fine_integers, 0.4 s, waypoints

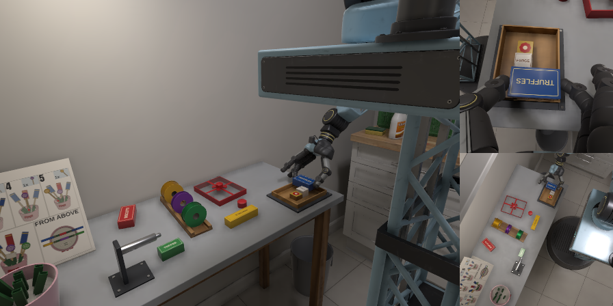R 424 -274 52, 2 66 -76, 100 -4 -1, 83, tips 0 -57 176, 30 98 176, 0 50 178, -30 99 175. Camera -184 576 546, 75 -57 -34, -62 -78 -5
42424,-27379,5245,-18467,-17689,-6820,8286,0,-5659,17621,3034,9789,17557,0,4957,17797,-3034,9889,17514

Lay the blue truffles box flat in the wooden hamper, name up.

42585,-27537,4281,-18472,-17693,-6819,6792,0,-4775,17606,3034,9784,17561,0,3779,17689,-3034,9882,17519
